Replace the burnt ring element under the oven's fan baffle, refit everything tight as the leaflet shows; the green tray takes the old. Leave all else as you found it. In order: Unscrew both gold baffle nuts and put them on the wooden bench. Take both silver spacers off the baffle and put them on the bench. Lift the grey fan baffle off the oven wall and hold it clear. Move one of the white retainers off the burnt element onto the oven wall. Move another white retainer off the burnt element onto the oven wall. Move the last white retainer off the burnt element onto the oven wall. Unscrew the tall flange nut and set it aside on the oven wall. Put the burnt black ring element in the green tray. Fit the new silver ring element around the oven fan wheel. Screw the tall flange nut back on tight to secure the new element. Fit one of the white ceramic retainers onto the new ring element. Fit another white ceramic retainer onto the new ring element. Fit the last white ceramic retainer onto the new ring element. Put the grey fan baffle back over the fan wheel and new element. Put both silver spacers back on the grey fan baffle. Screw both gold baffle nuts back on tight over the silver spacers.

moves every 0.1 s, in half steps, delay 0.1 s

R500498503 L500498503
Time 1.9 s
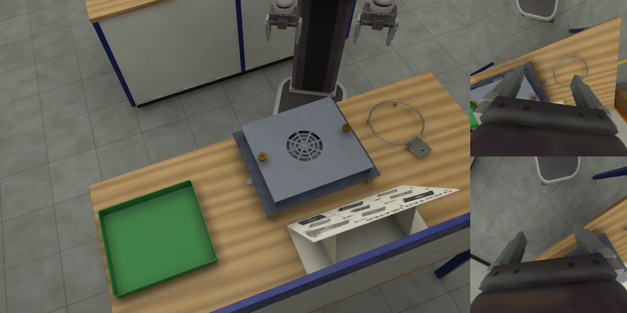C559 R526764527500600499598500479094e525641551 L595743500500600500598500479094e607633542

B502498502
B508493507
B515487513
R495502497 B523480519
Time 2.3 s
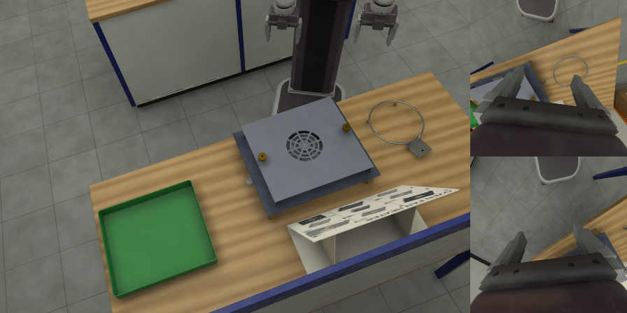C559 R525763525500600499598500481094e524641550 L595743499500600500598500480094e606633541

B530474525
B537468531
B542465536
B546461540
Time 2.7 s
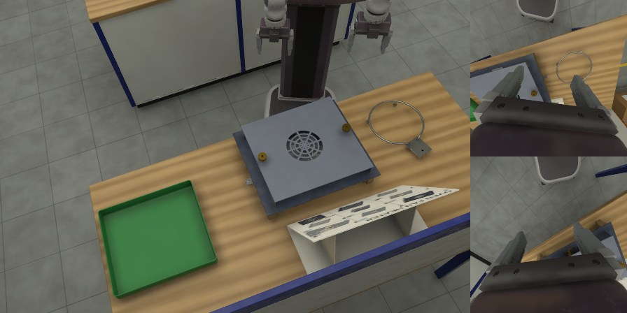C559 R515764506500600499600500490094e512641530 L587743487500600500599500490094e594633530

B549459541
B552457543
L499500498 B551458543
B551458543
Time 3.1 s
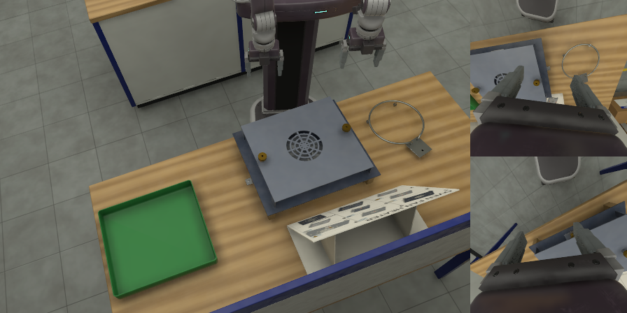C559 R505764480500600499600500503094e499641504 L579743471500600500600500503094e581633515

B548460541
B545462538
B540466534
B535470529
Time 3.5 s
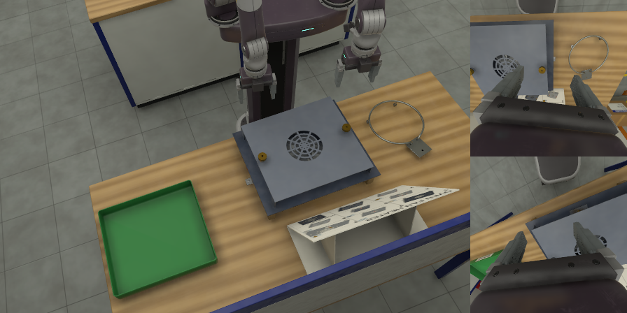C559 R500764458500600500599500514094e493641485 L575743457500600500599500514094e573633503

B528476524
B521482519
B514488512
B507494505
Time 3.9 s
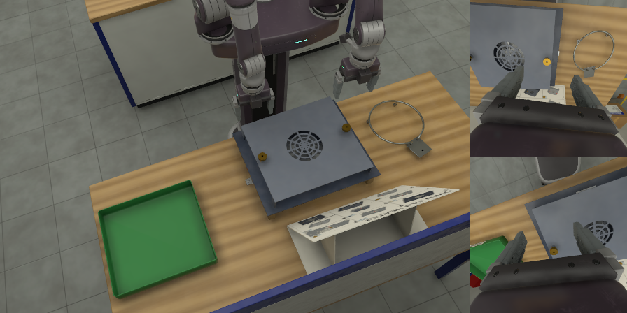C559 R498764444500600500598500521094e488641467 L572743447500600500598500521094e567633492

hold
hold
hold
hold
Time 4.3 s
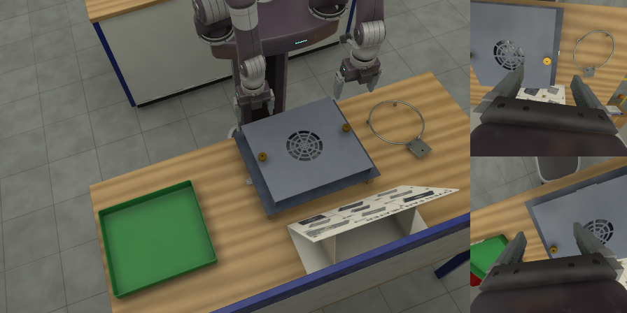C559 R499764444500600499598500521094e488641466 L573743448500600500598500521094e567633491

hold
R500496494500512500460 L499498498500512500460
R501490492500526500460 L500498500500526500460
R504484486500544500461 L501498502500542500461
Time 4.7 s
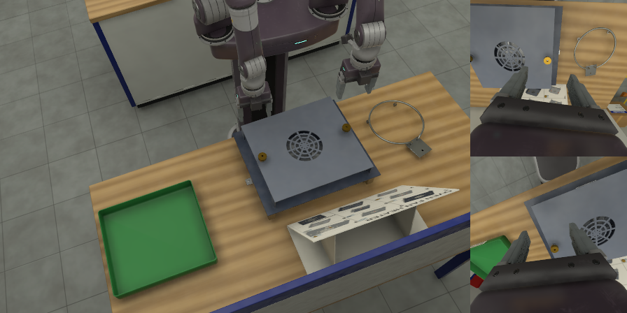C559 R499763442500600500599500512054e488641466 L573743447500600500599500511054e567633491

R507480478500558500500 L502500499500556500500
R506480473498564501500 L502500496500564500500
R505480472498568501500 L502500496500566500500
R505478472500568500500 L502498496498566501500
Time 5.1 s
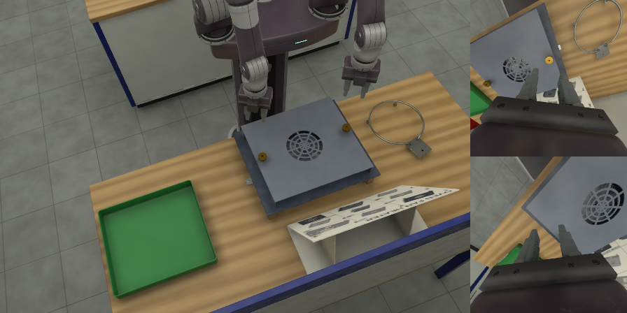C559 R500759437500600500593500464040e487639466 L573744446500600500594500465040e567634490

R506478473499568498500 L503498497498568501500
R507480475497568500500 L503498497499568498500
R506480473500568500500 L502500496499566498500
R506480473500566500500 L502500496500566500500
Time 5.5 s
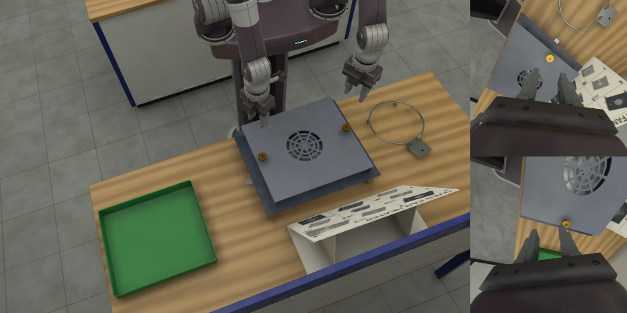C559 R502754430500600500563500422040e486639466 L574744445500600500564500423040e567634489

R506478473500568500500 L502500496500566500500
R506478473500568500500 L502498496500566500500
R506478473498568501500 L500498497500566500500
R506478473498566501500 L502498496499566498500
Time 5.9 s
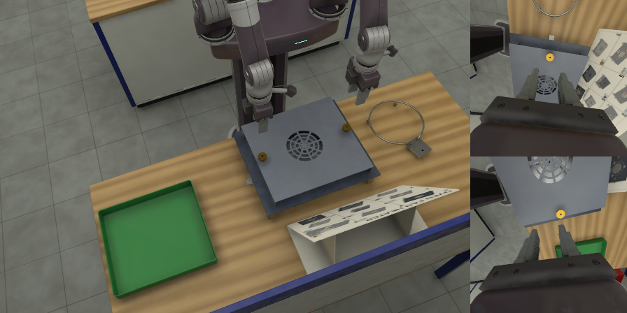C559 R503750424500600500516500401040e486638465 L574744443500600500518501402040e568635488

R506478473500568500500 L502500496499568498500
R506480473500566500500 L502500496500566500500
R505480475500564500500 L503498497500566500500
R503484482498550501500 L503498497498566501500
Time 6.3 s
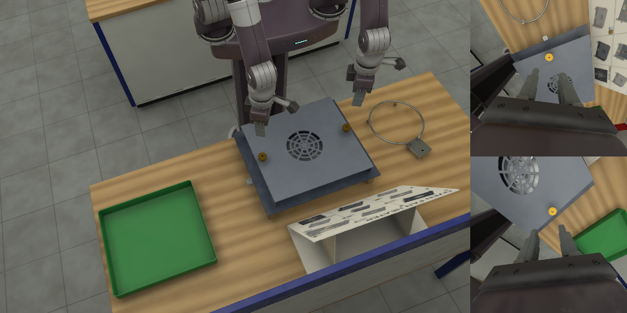C559 R504745418500600501465501406040e486639464 L575744442500600500467500406040e568635488

R504488489497534500500 L500500497498562501500
R502494496499516498500 L502500499500548500500
R500498500500504500500 L500498500500532500500
L500498500500514500500
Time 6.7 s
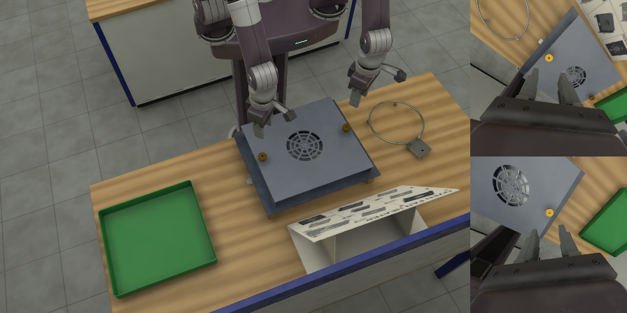C559 R505744416500600500451500413040e486639463 L576744441500600500436500423040e568636487

hold
L500498503499500498500
hold
L497498503500500500500
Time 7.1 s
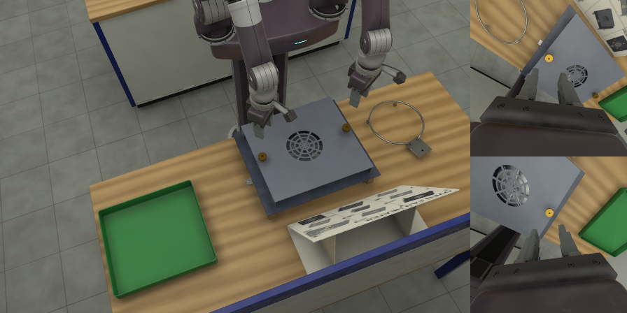C559 R505744416500600500451500413040e486639463 L576744441500600500433500426040e568636487

hold
hold
hold
R498498504 L500498503
R498496504
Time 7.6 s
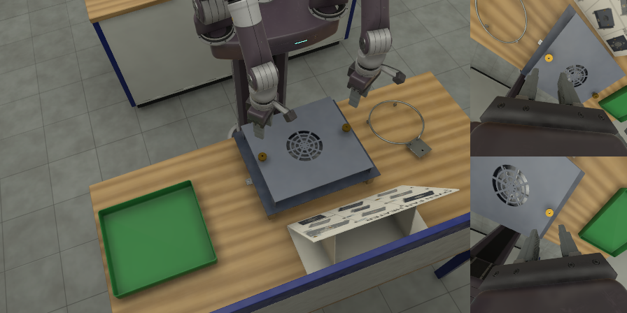C559 R505744416500600500451500413040e486639463 L575744441500600500433500426040e568636487

hold
L498498504
L500498503
hold
